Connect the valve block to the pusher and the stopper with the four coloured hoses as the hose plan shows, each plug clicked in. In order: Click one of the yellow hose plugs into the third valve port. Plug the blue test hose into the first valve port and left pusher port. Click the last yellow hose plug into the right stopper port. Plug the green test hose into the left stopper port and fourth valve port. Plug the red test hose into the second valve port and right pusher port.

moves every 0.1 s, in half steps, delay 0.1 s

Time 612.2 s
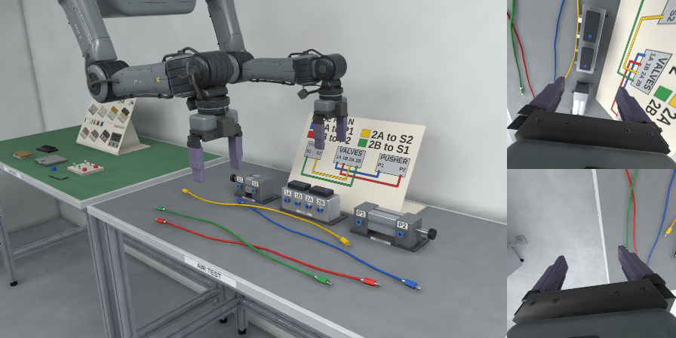C518 R478584490500600500571500571094e411539550 L553596582500600500571500571094e488544645

hold
B500499502
B501496507
B502493515
B504490523
B505486530
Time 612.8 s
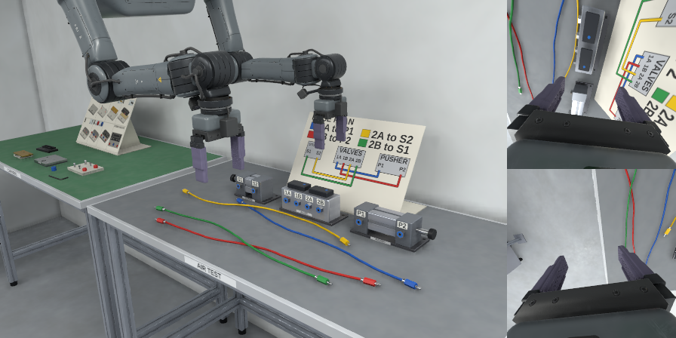C518 R480584490500600500569500572094e412539548 L553596584500600500569500572094e486544645

B506482537
B507479543
B508477550
B510474556
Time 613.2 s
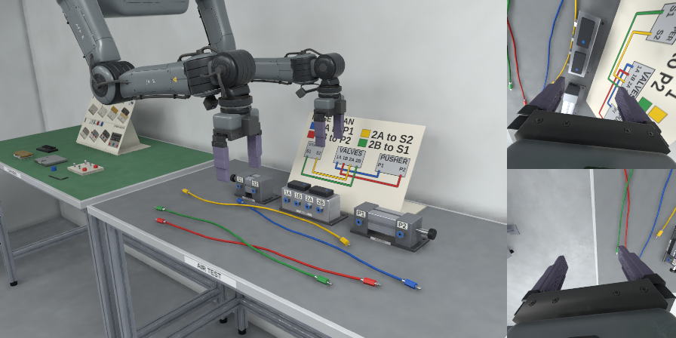C518 R491584490500600500561500579094e417539540 L553596591500600500561500579094e480544645

B511471561
B512469565
B512468570
B513466574
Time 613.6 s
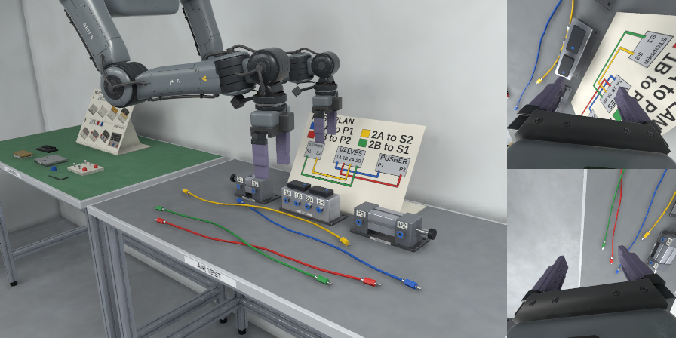C518 R510584493500600500545500589094e427539529 L552596604500600500545500589094e470544643

B514465577
B514463579
B514463580
B515462582
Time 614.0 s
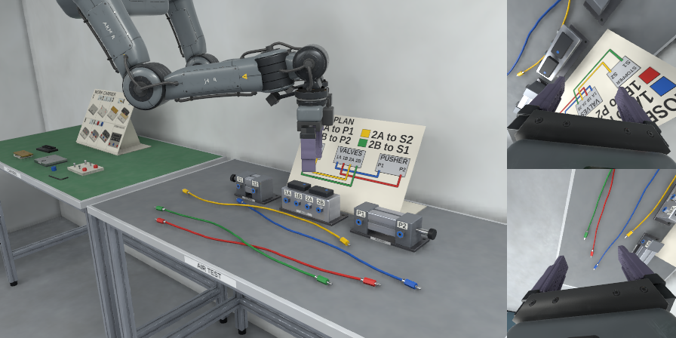C518 R532584502500600500523500597094e443539517 L547595619500600500523500597094e458544639

B516462583
B515462582
B515462581
B514463579
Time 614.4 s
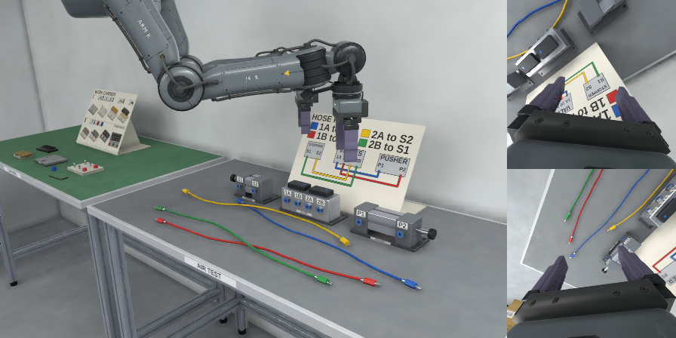C518 R553584517500600500498500600094e463539509 L538595634500600500498500600094e447544631

B514465577
B513466574
B512467570
B512469566
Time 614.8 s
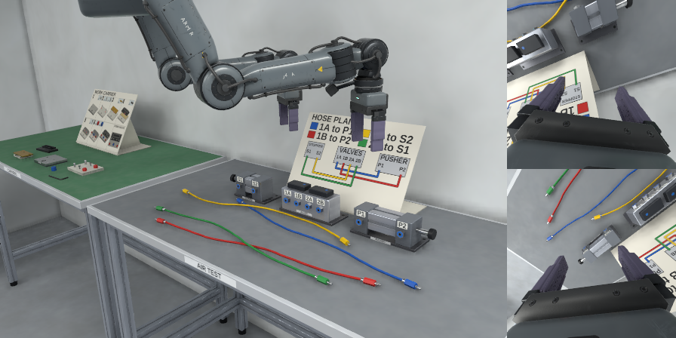C518 R568584535500600500474500597094e483539507 L526596646500600500474500597094e438544621

B511472561
B509474556
B508477550
B507480544
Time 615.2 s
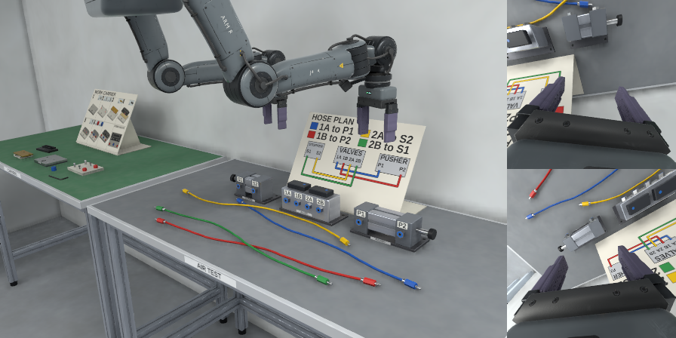C518 R577584552500600500456500590094e499539508 L515595653500600500456500590094e434544611

B506482537
B505485530
B504489523
B503493516
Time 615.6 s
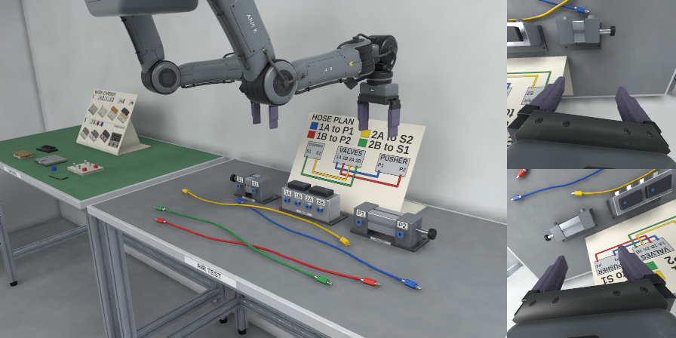C518 R581584563500600500446500584094e509539510 L507596655500600500446500584094e432544605

B501496508
hold
hold
hold
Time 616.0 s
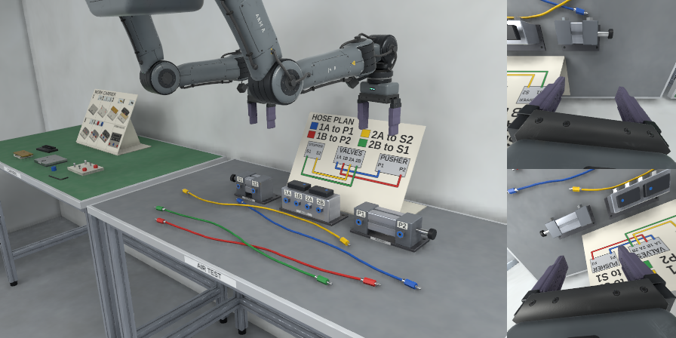C518 R582584566500600500443500582094e511539511 L505596656500600500443500582094e431544604

hold
hold
hold
R498506497500506500500
R494514495500516500500
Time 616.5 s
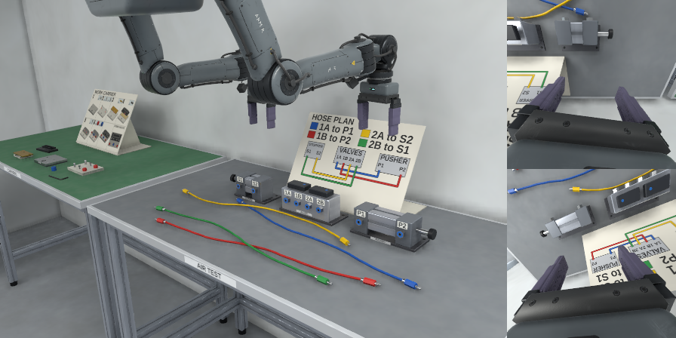C518 R582584566500600500444500583094e511539511 L505596656500600500444500583094e431544604

R489524491500524500500
R484534487501534502500
R479542481501544502500
R475548479500554500500
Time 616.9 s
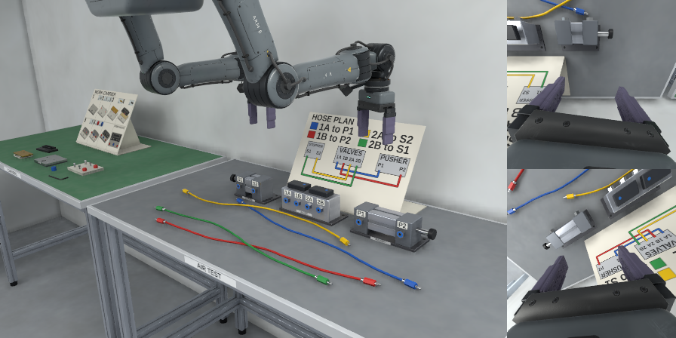C518 R579590564499600501463499593094e509540509 L505596656500600500443500583094e431544604

R471554474500560500500
R468558472501564502500
R465558468501568502500e457514474
R463560465500572500500
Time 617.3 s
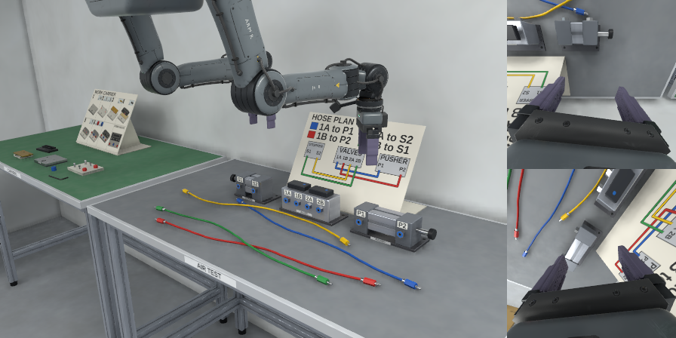C518 R573602558499600501509499600094e502543505 L505596656500600500444500583094e431544604

R461562459500576500500
R459558460500572500500
R462550463500568500500e460508472
R462546463498564501500e466506470
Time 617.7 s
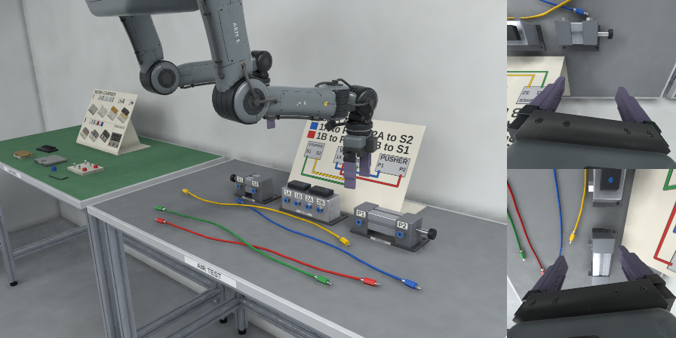C518 R564615550499600501560499580094e492546499 L505596656500600500443500583094e431544604

R466542463497558500500e468504476
R471536469499550498500e472502481
R474528477500540500500e476502483
R481520479500532500500
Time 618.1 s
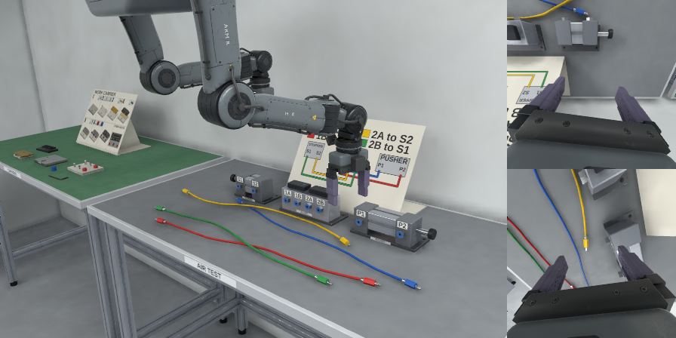C518 R557624542500600500588500548094e485546494 L505596656500600500443500583094e431544604

R487514485500522500500
R493508493500512500500
hold
hold
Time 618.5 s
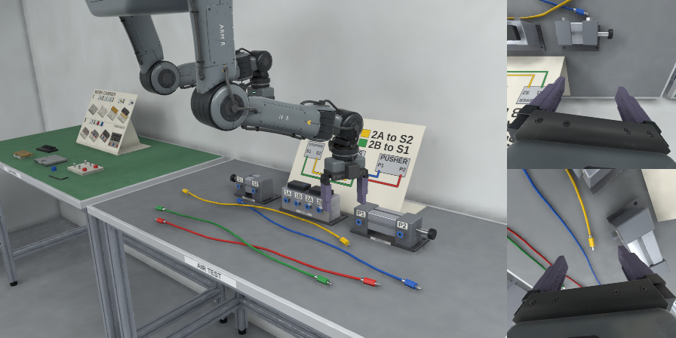C518 R555626540500600500594500535094e482547492 L505596656500600500443500583094e431544604

R497506500500500500460
R499512498500500500460
R499514498498500501460
R500510500
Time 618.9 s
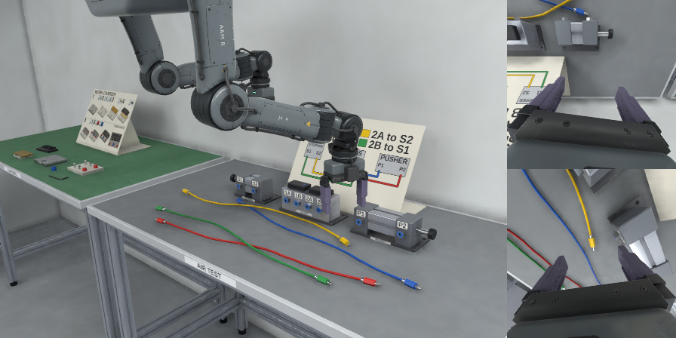C518 R554628539500600500594500535094e482547492 L505596656500600500443500583094e431544604

R500510500499502498500
R499510498499502498460
R499510498500500500465
R500510500
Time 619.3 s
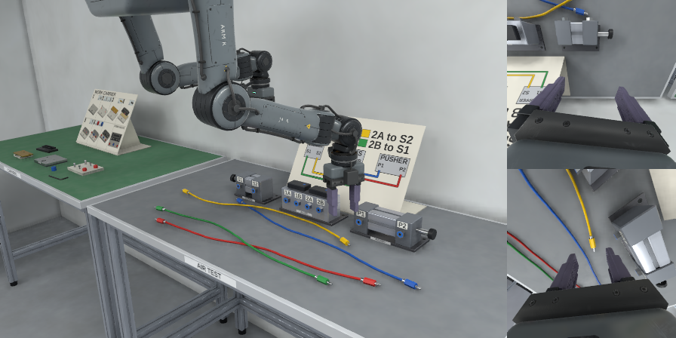C518 R554630539500600499594500534046e482547492 L505596656500600500443500583094e431544604

R500522503
R500538500
R500554500
R499564498e525498514
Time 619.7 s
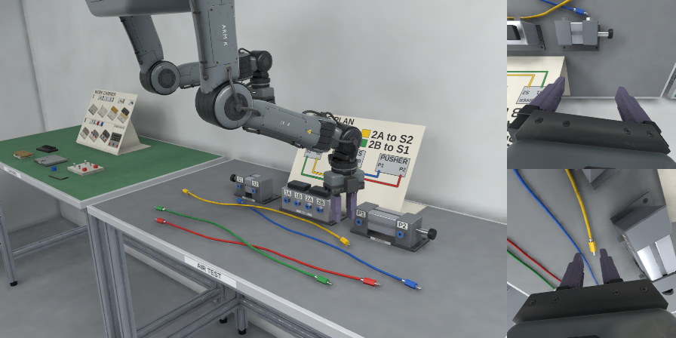C518 R554637539500600499594500534032e483547494 L505596656500600500443500583094e431544604

R500562500
R502552499
R500540500
R500528500
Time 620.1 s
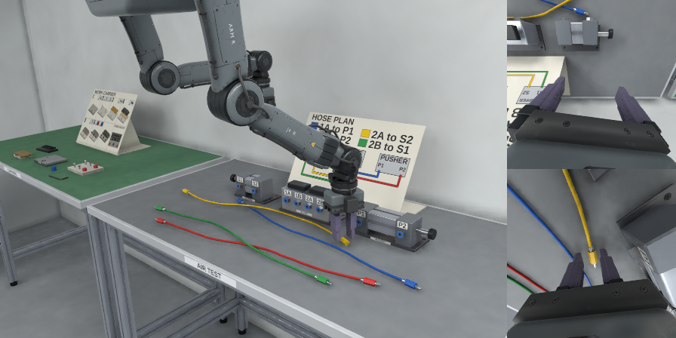C518 R554650539500600499594500534032e489546498 L505596656500600500443500583094e431544604

R499514498
hold
hold
R500500500500500500468
hold
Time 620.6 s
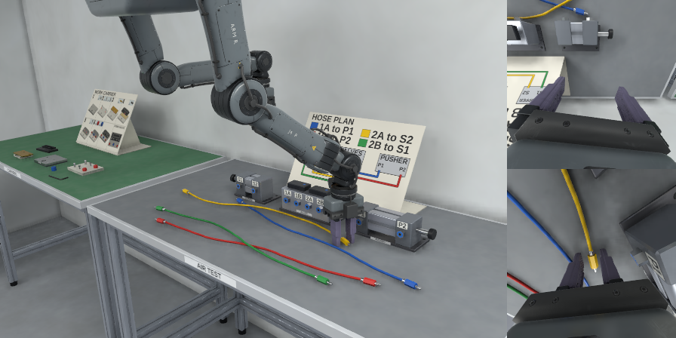C518 R554652539500600500594500534032e491546500 L505596656500600500444500583094e431544604

hold
hold
hold
hold
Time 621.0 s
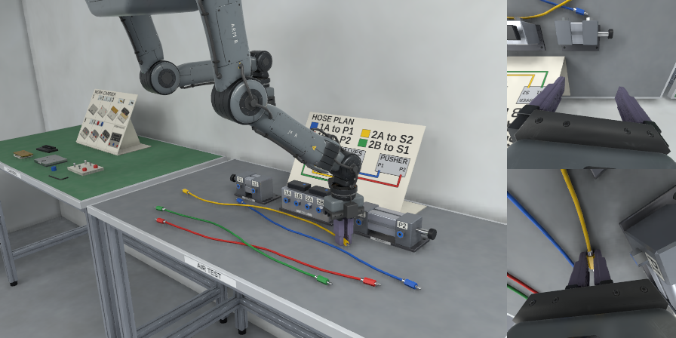C518 R554652539500600500594500534014e491546500 L505596656500600500443500583094e431544604

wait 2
R500474500500494500500
R498452501500486500500
R497452502500476500500
R496462505500468500500
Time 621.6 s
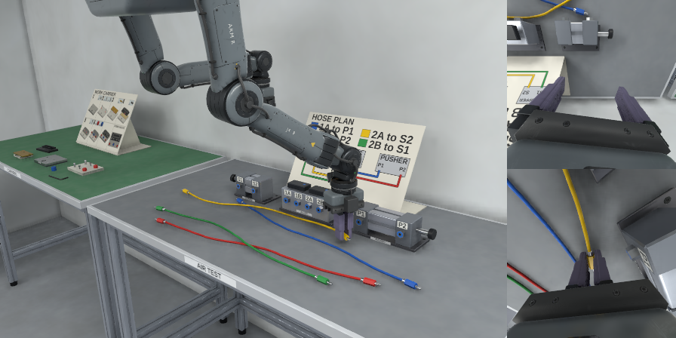C518 R554647539500600500592500539014e488546497 L505596656500600500443500583094e431544604

R496470505500464500500
R496476505500462500500
R495478503500462503500
R493478507500464503500
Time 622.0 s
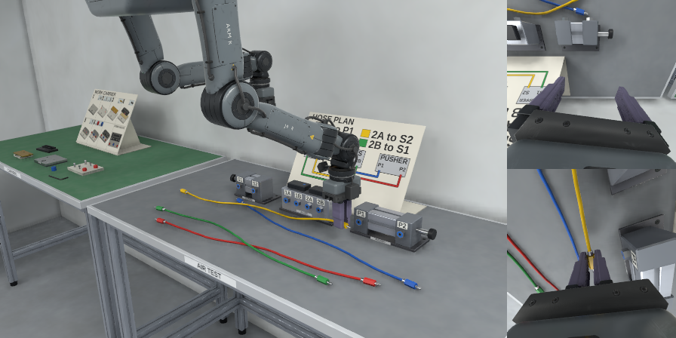C518 R553640540501600499579500562014e487546492 L505596656500600500443500583094e431544604

R493480510500464500500
R491482509500464500500
R488482511501464502500
R486484512501464502500
